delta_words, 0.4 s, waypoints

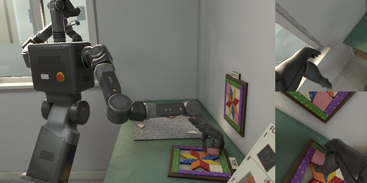R 314 495 898, 0 100 -1, 97 0 -23, 29, tips 15 16 124, 15 77 126, 7 44 71, -10 40 63, -22 39 57. L -429 48 1608, 0 100 0, -39 0 -92, 96, tips 15 12 123, 21 -106 124, 4 -106 125, -13 -107 122, -28 -104 102. Base. Camera 527, -1 23 97, 100 4 0

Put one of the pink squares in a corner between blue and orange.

R down 1 tipaway 0 open 1t500499500i500501500m500500500r500500500l500500500 L right 0 tipaway 0 B500500500
